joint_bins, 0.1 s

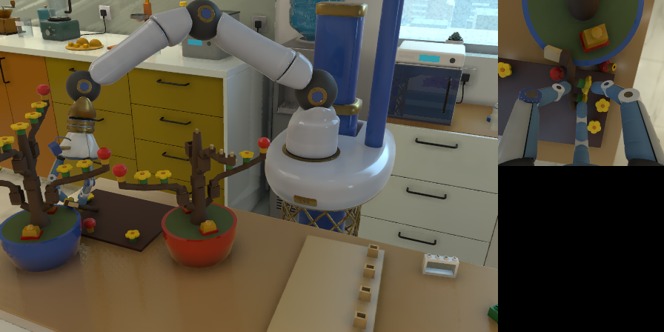R joints 70 54 32 74 -11 47 66, 502 -431 72, 34 5 -94, -32 -93 -17, 34, tips 0 -27 147, 23 13 146, -19 12 145. Torso joints 503. Base. Camera 1198 289 585, -84 -35 -42, -39 92 1

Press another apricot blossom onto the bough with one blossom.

128 128 128 128 128 128 128 83 128 128 128 128 128 128 128 128 128 128 128 128 128
